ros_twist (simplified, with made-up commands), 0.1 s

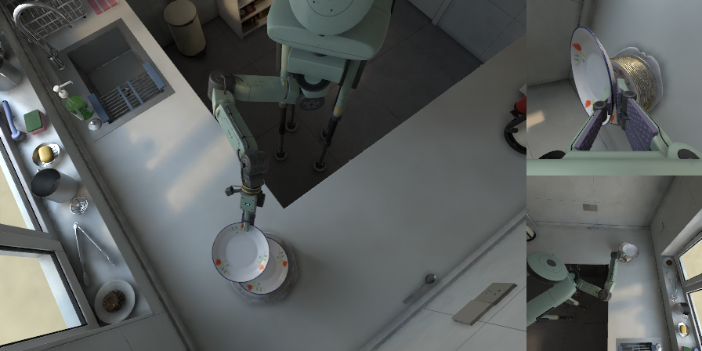R 812 -75 1026, 68 5 -73, -73 -6 -68, 4. Base. Camera 940 75 2053, -30 -14 -95, -30 95 -5

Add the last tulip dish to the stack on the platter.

twist: {linear: {x: 0.073, y: 0.190, z: -0.064}, angular: {x: 0.01, y: 0.03, z: 0.19}}
gripper: {position: 0.000}
cmd_vel: {linear: {x: 0.000, y: 0.000}, angular: {z: 0.00}}
